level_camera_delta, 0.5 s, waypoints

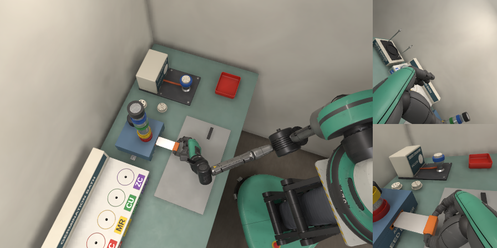R -41 1138 387, -68 69 25, 34 0 94, 22, tips 14 20 124, 15 69 125, 6 45 63, -10 43 56, -22 42 50. L 121 746 -61, -46 2 89, 88 -13 46, 96, tips 15 12 123, 21 -106 124, 4 -106 125, -13 -107 122, -28 -104 102. Camera 1199, 0 92 40, 100 0 0

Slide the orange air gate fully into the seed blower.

R495500501500500499485t503521495i503480494m500500499r500500500l500500500 L500499501
